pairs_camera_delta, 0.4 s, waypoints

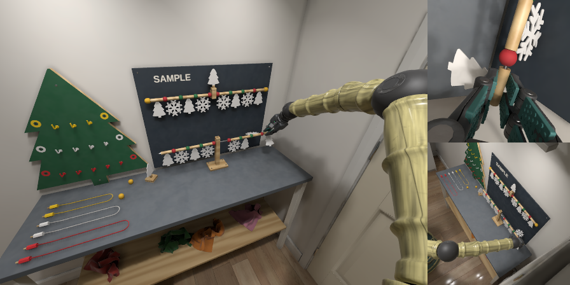R 350 -69 1050, -21 41 89, -27 -90 35, 15. Base. Head -6 30. Camera 652, 0 -86 -50

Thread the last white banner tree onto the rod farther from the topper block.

position x=-15 y=+2 z=-5 grip=-6 | base forward=+0 left=+0 turn_left=-0.1 | head pan=-0.1 tilt=+0.0
